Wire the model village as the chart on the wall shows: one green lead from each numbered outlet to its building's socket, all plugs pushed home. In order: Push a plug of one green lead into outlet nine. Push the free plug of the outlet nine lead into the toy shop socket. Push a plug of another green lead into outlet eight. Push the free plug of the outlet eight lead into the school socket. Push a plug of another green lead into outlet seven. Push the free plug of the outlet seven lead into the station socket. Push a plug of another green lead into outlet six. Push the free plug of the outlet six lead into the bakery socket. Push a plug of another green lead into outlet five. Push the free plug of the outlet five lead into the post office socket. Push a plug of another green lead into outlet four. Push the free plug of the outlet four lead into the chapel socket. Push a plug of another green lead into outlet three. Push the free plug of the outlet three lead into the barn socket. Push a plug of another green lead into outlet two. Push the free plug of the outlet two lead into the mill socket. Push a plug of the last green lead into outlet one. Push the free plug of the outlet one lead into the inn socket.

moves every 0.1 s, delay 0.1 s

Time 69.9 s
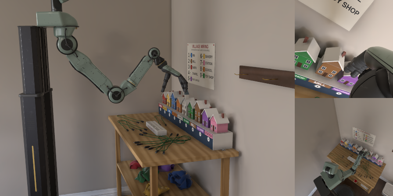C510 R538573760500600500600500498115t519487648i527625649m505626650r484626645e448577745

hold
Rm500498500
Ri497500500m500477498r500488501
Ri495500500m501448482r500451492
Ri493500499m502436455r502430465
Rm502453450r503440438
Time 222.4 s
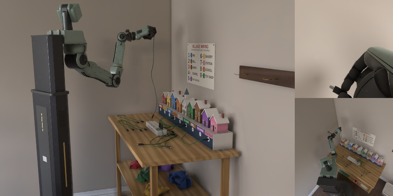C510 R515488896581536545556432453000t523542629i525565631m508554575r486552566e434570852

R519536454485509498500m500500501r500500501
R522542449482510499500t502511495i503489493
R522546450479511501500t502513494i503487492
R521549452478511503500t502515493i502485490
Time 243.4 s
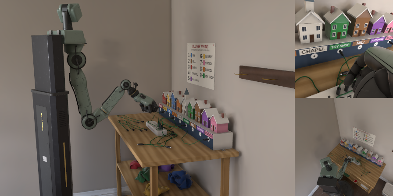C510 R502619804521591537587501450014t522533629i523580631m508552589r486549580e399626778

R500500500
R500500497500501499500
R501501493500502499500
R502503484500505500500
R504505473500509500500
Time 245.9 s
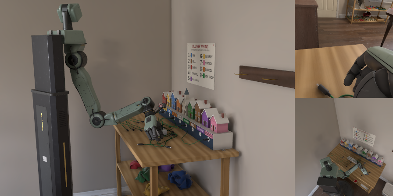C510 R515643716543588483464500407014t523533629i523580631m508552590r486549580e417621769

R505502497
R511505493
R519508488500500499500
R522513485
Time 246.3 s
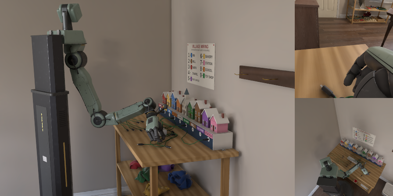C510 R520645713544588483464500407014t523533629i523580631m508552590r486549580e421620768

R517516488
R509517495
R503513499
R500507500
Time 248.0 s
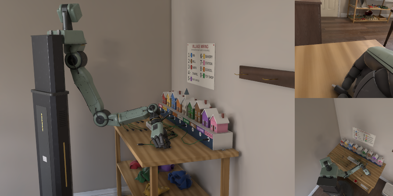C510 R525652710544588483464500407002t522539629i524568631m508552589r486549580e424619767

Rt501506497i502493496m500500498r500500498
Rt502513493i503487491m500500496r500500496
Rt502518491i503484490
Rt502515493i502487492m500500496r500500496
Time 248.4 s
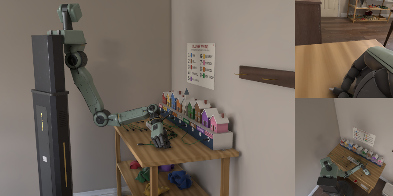C510 R525653710544588483464500407000t523541627i526566630m508553586r486549576e424619767

Rt501513495i501488494m500500496r500500497
Rt501508497i501492496m500500496r500500497
Rm500500496r500501497
Rt502509496i502491495m500500496r500501497
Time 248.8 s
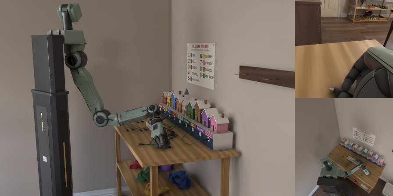C510 R525652710544588483464500407000t522542628i525566630m508553581r486549572e424619767

R500500500r500501497
R500497500499500499500t502510495i502490494m500500497r500501497
R500492500498500498500t501507497i501492496m500501497r500501497
R498481502495499497500r500501498
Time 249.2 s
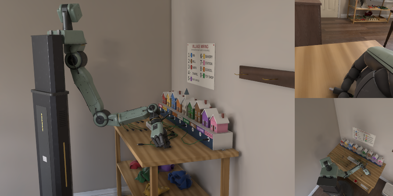C510 R525651710545587482464499407000t522542628i525566630m508553577r486550569e423619767

R494469506491498495500r500501499
R486454513486497492500t502509496i502492495
R478443520481496491500t502511495i502490494
R473437525479496490500t502513494i502488492
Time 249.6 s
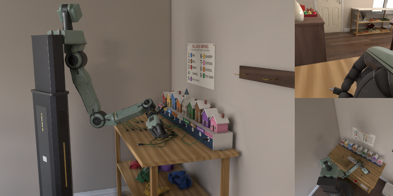C510 R520631715555577468468483407000t522542628i525566631m508554576r486551568e414623771

R472435526479496490500t502514493i503486491
R474434524480497490500t502516492i503485490
R476434522481498489500t503518491i504483489
R477433520483499488500
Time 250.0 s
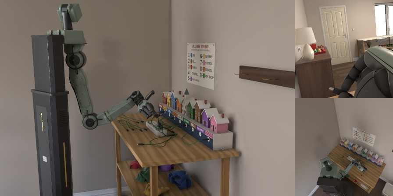C510 R509601725566556450468461414000t522542628i525566631m508554576r486551567e402625775

R479431519485499488500t503519490i504482488
R482430516488500487500
R486429512490501485500
R490427509492502483500
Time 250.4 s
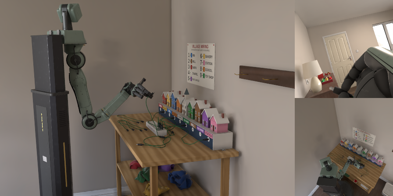C510 R501569732575532442460452422000t522542628i525566631m508554576r486551567e403625778

R493427507494502483500
R496428504496501482500
R498429502498501482500
R498434500499501483500
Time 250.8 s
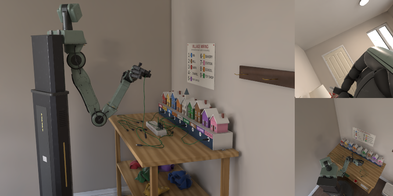C510 R499537734579509439447460426000t522542628i525565630m508554576r486551567e422620782

R499441500500499485500t503517491i504483490
R500447500501498486500t503518491
R499452500501498487500
R499457500500498489500i504483489
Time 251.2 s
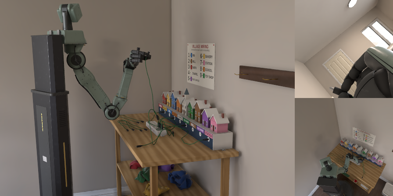C510 R498512734580493440441473424000t522542629i525565631m508554576r486551567e441609785

R499461500501497490500t503520489
R500465499501497490500t503518490i503484489
R500467499501496490500t503516492i503486491m500501499
R500470500501496491500t503517491i503485490
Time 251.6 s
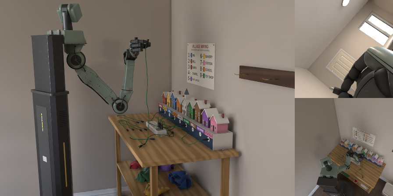C510 R499496734581482444441483421000t522542629i526565631m508554576r486551567e453600786

R499472499501496492500t503515492i502486492
R499473499501495493500t503517491i503485490
R499474499501495493500t503513493i502488493r500501499
R499474500501496493500t502509496i501492496
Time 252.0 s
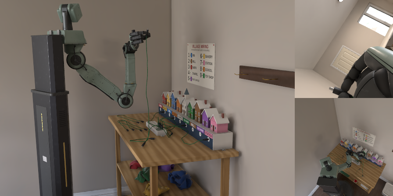C510 R498483734582474449445491417000t522542629i525565631m508555575r486552567e462591786

R500474500501496493500t502510495i502491495
R500473500500495493500t502509496i502492496
R499471499500495493500
R499466499500494493500i501492495
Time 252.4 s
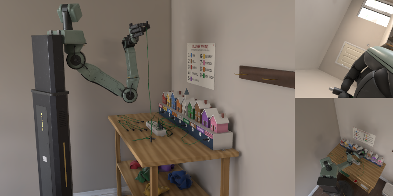C510 R498470734582465455451497413000t523542629i526565631m508555575r486552567e469581786

R500463499499494493500
R500471499499495494500t502511495i501491495m500500501r500499501
R499483500499497496500t502513494i502489494
R499493500t503515492i503487492
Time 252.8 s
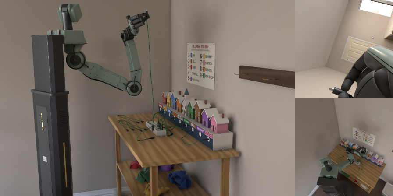C510 R498458734582458461457500410000t522542629i525565631m508555576r486552567e475571784

Rt502510495i502491495m500500499r500501499
Ri502492495
R500500500
Rr500500501
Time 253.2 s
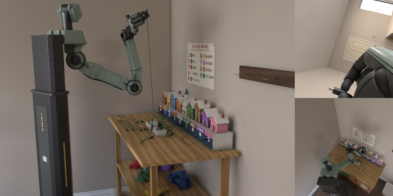C510 R498457734582458461457500410000t523542629i525565631m508555575r486552566e475571784

hold
hold
R502500500
R505500499500500501500
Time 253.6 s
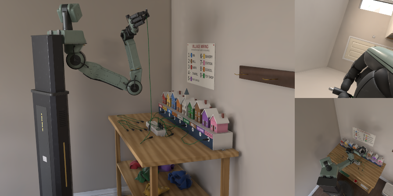C510 R499457734582457461457500410000t523542629i525565631m508555575r486552568e475571784

R512500497500501503500
R518499496500502505500
R521499496499502506500
R523500496499501506500
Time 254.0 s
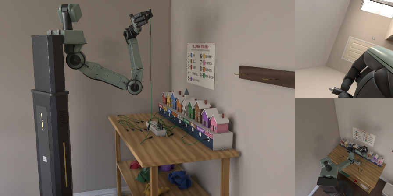C510 R506457732583463459455497411000t523542629i525565631m508555575r486552568e476570782

R524500496500501506500
R523501495500502506500
R521506496499501507500
R520511497499501507500
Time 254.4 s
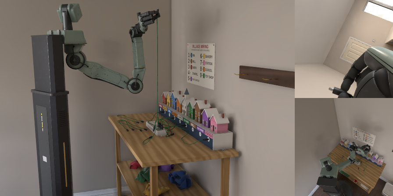C510 R516459730586471458454492412000t523542629i525565631m508555575r486552568e477568780

R520518496500501507500
R520523496499501508500
R523525496497502513500
R526524496496503517500
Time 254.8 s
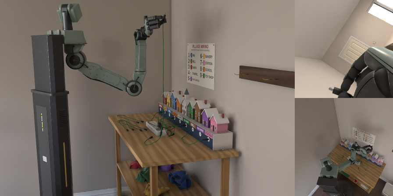C510 R526469728588483456453483413000t523542629i525565631m508555575r486552568e475573778

R527521496495503518500
R526519496494503519500
R521516497493503518500
R516513498493503517500
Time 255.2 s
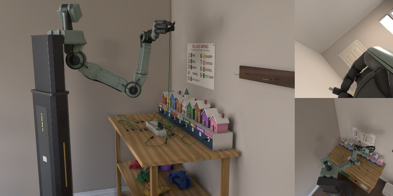C510 R537478726588503452456463418000t523542629i525565631m508555575r486552568e474574776

R508513502494502515500t503509496m500500501
R501515507494500512500
R493519519494497510500
R486524532494495508500
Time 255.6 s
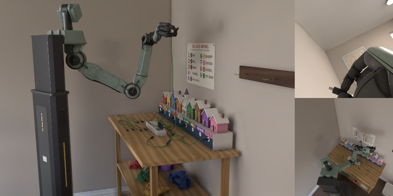C510 R538486729585516451465447422000t523542629i525565631m508555576r486552568e472578778

R480532544493493509500t502512494i501490494
R477538552491492511500t503514493i502488493
R476543554489491514500t503515492i503486492
R477546552488491515500t503517491i503484490
